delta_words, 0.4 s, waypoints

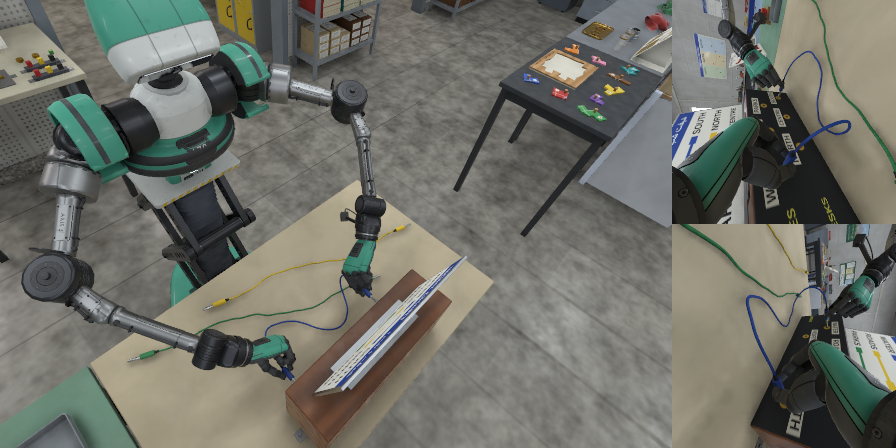R -36 935 283, 50 77 -40, 62 0 78, 3, tips 16 34 125, 16 58 126, 6 45 65, -10 43 57, -22 41 52. L 155 869 476, 43 78 -45, 70 2 71, 3, tips 15 -33 125, 16 -57 126, 6 -45 65, -10 -42 57, -22 -41 52. Base. Camera 991, 7 78 62, 100 -9 0

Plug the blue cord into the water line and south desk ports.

R right 0 close 3t501506498i501494499m500500500r499500499l500500500 L right 1 near 1 ccw 1 close 3t501492498i501508498m500500500r500500500l500500500
